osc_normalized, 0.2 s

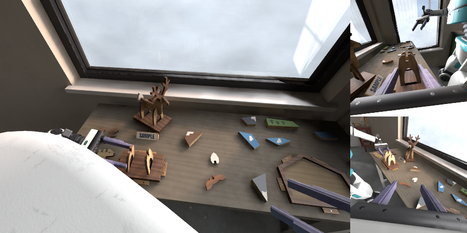R 374 -113 199, 22 82 -53, 97 -26 0, 83. L 261 356 81, 45 -86 -25, -89 -46 0, 69. Base. Head 35 46. Camera 136 45 589, 57 40 -72, 57 -82 0

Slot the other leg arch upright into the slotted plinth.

[0.000, 0.000, 0.000, 0.000, 0.000, 0.000, -0.29, -0.014, 0.020, -0.014, -0.060, -0.032, 0.036, 0.13, 0.000, 0.000, 0.000, 0.000, 0.000]
